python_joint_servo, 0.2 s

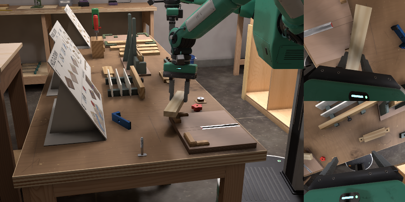R joints 101 19 -85 98 102 -97 80, 534 0 236, 0 0 -100, 0 -100 0, 110. L joints -45 135 25 116 99 -58 127, 517 356 82, 5 16 -99, 96 -26 0, 39. Torso joints 539. Base. Camera 578 1480 503, 3 -93 -36, -100 -3 -1
right.servo_j([1.766, 0.326, -1.478, 1.705, 1.774, -1.698, 1.399])
right.gripper.move(0.110)
left.servo_j([-0.786, 2.353, 0.436, 2.032, 1.726, -1.008, 2.225])
left.gripper.move(0.039)
torso.move(0.539)
base.move(0.000, 0.000, 0.000)

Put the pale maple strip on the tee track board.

left.servo_j([-0.713, 2.298, 0.346, 2.071, 1.744, -1.043, 2.501])
left.gripper.move(0.028)
